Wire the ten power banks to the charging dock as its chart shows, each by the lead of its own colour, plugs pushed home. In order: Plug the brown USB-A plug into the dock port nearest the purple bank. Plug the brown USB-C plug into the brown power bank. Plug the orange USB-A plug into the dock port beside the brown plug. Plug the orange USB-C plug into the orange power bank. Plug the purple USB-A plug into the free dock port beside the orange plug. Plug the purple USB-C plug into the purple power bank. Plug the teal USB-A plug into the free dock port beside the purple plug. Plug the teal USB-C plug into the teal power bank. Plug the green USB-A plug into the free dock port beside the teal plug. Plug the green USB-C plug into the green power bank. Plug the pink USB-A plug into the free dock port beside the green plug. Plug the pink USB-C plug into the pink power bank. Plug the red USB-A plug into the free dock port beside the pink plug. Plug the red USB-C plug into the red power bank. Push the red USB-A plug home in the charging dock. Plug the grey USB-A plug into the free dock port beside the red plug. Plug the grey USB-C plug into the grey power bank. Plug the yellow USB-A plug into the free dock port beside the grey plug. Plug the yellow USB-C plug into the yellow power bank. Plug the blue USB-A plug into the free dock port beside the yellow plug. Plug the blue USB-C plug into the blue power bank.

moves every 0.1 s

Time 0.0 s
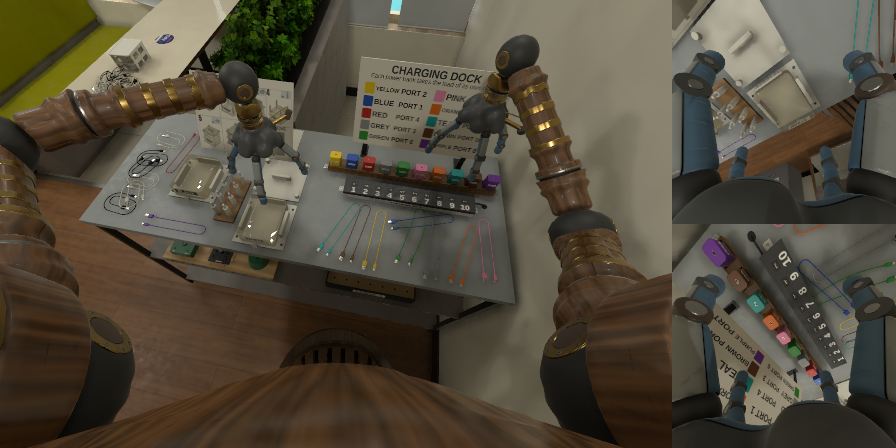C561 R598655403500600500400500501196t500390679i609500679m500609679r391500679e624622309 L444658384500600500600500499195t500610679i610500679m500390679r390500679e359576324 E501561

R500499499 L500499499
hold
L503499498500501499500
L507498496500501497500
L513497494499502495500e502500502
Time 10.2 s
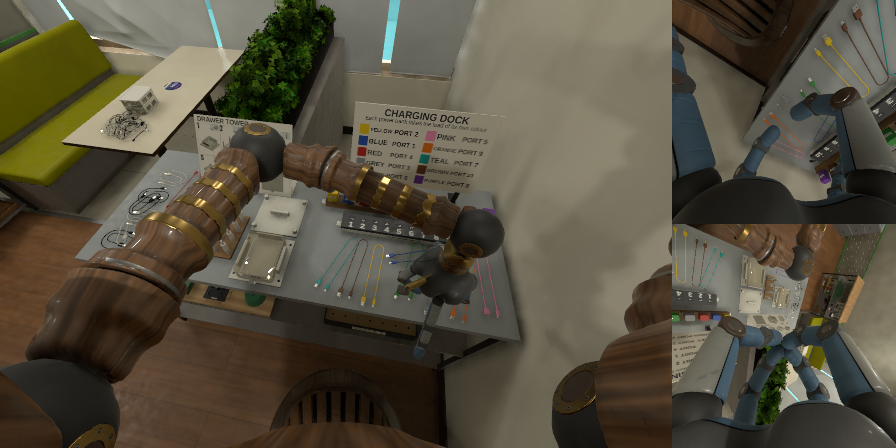C554 R528525380432573497442450564009t500483670i511499666m500511666r489499666e630538321 L555662310499600500406499535026t500524663i646500657m500478663r354500657e459582349 E500554

Rt500480509i526501512m500526512r473501512 Lt500497498i495500504m500505497r505500504
Rt500479509i527501512m500526512r473501512 Lt500498500i500500499m500499500r501500500
Li501500499m500498501r499500499
hold
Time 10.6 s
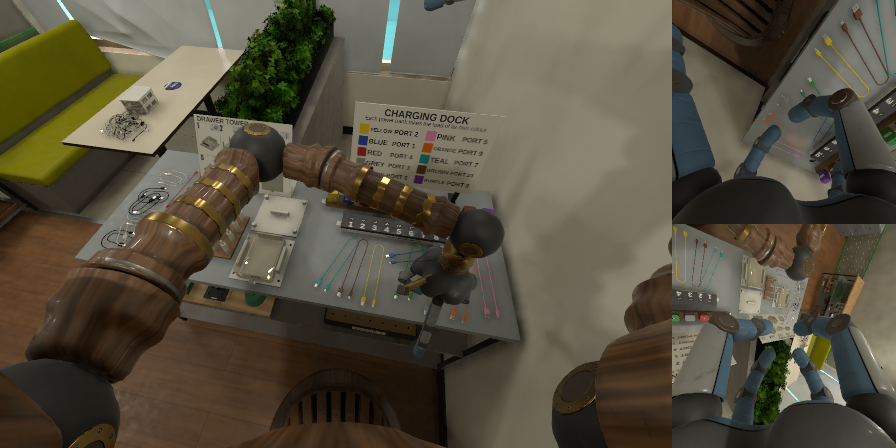C554 R528525380432573497442450564051t500464678i535500678m500535678r465500678e630538321 L555662311500600500407499535023t500522663i644500658m500479662r356500659e459582349 E500554

Ri503500501 Lm500499501 B502505500
B507515500
B513527500
B518537500
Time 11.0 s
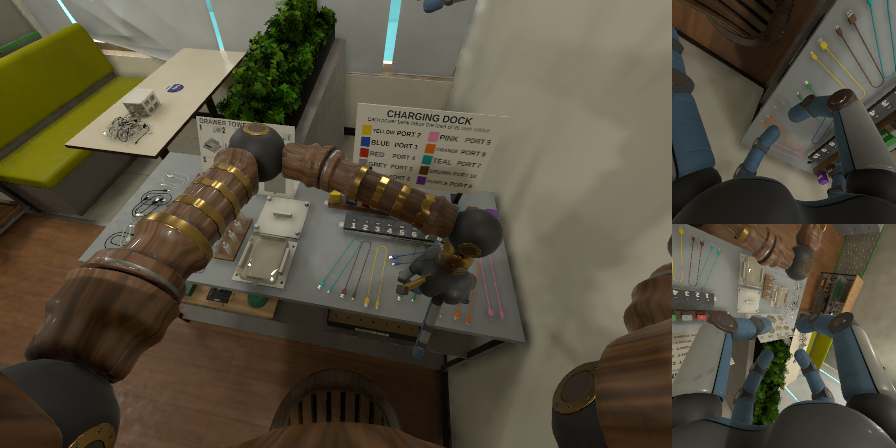C554 R528525380432573497443449564055t500462679i538500679m500537679r462500679e625538324 L553662311499600501407499536024t500522663i646500657m500478663r354500657e454582351 E500554

B522546501
B525553501
B527556500
B527555499
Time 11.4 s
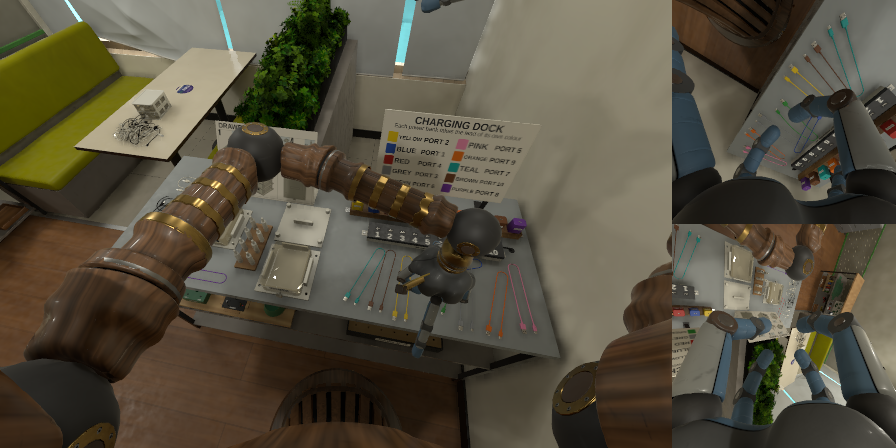C554 R527525380432573496442450564055t500462679i538500679m500537679r462500679e627538323 L554662311500600500406500535024t500522663i646500657m500478663r354500657e455582351 E500554

B525552500
B522547500
B519540500
B514530500
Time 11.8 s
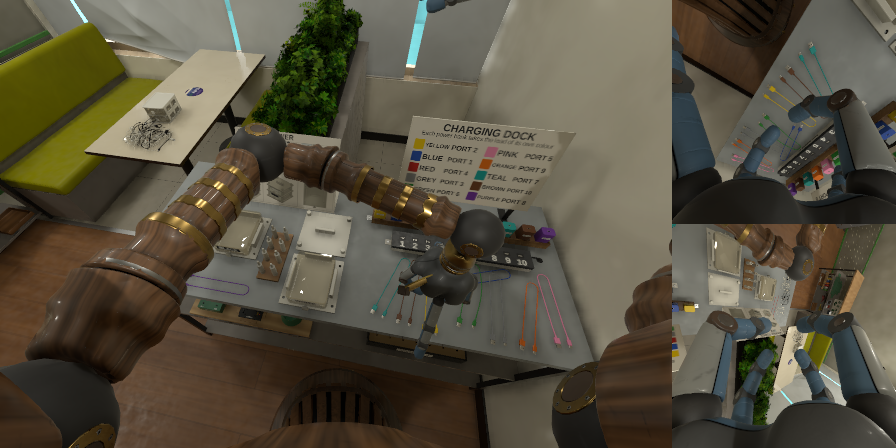C554 R529525380432573497442450564055t500462679i538500679m500537679r462500679e632538320 L555662310500600500407500535024t500522663i646500657m500478663r354500657e460582348 E500554

B509519501
hold
hold
hold
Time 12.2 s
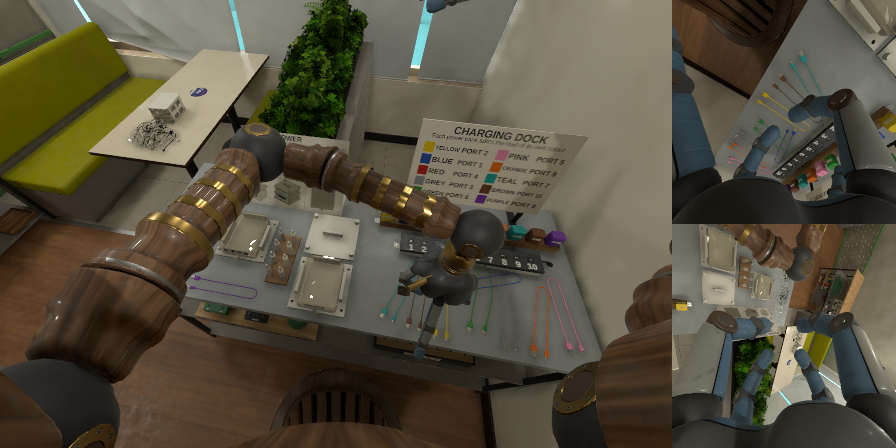C554 R529525379432574496442450564055t500462679i538500679m500537679r462500679e632538320 L555662310500600500407500536024t500522663i646500657m500478663r354500657e461582348 E500554

hold
hold
hold
hold
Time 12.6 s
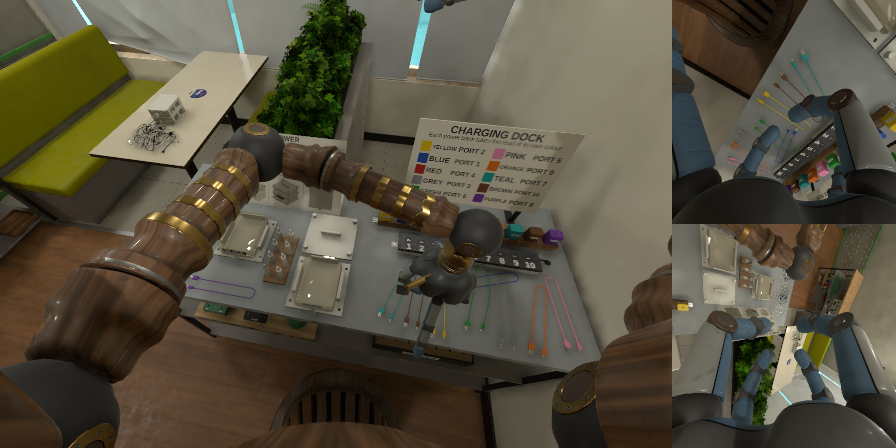C554 R528525380432573496442450564055t500462679i538500679m500537679r462500679e629538322 L554662311499600500406499535024t500522663i646500657m500478663r354500657e458582349 E500554

hold
hold
hold
R500491494499502501500 L500509498
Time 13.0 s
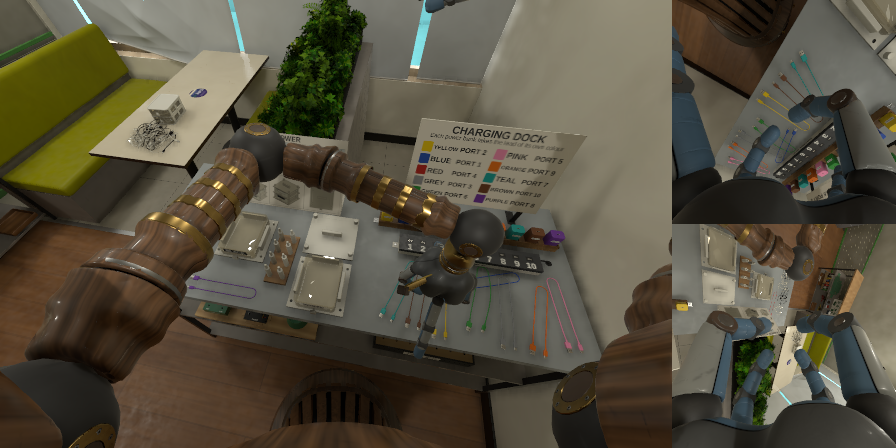C554 R528525380432573497442450564055t500462679i538500679m500537679r462500679e631538321 L555662310500600500407499535024t500522663i646500657m500478663r354500657e459582349 E500554

R499484492498505502500 L498522498
R500481491498506502500 L498537497
R500483491498505502500 L499547497e501525494
R500489493499503502500 L499551497e502525493
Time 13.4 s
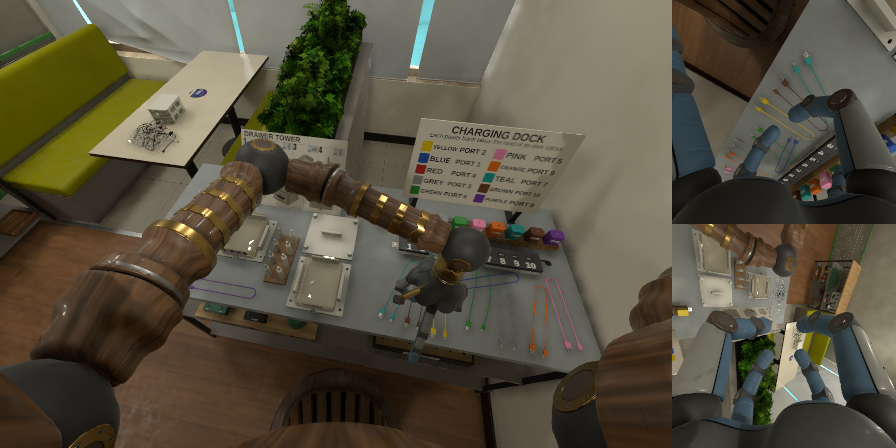C554 R529518377430571500449450570055t500462679i538500679m500537679r462500679e632535319 L555677310499600500407499536024t500522663i646500657m500478663r354500657e460591347 E500554

L499548498500499499500e501524493
R499499499500500500500 L499543499
L499538499
L499529498
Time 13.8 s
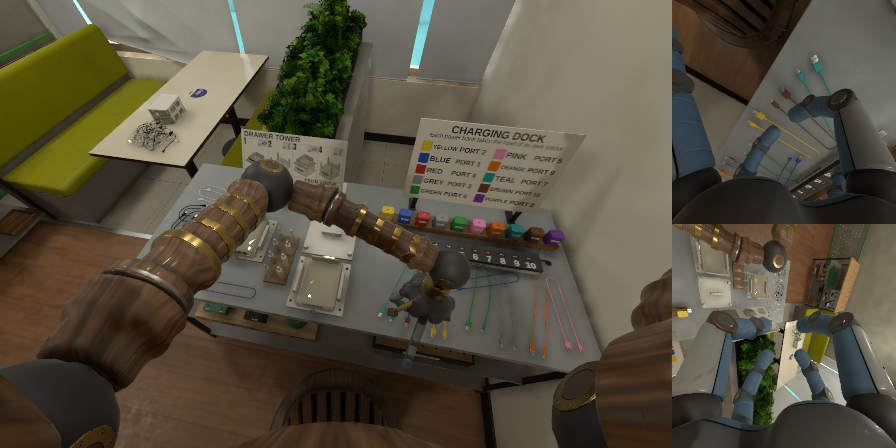C554 R529517377429571500450450571055t500462679i538500679m500537679r462500679e632535318 L555697310499600500406500535024t500522663i646500657m500478663r354500657e460601344 E500554

L498518498
L499508499
L499502499
hold
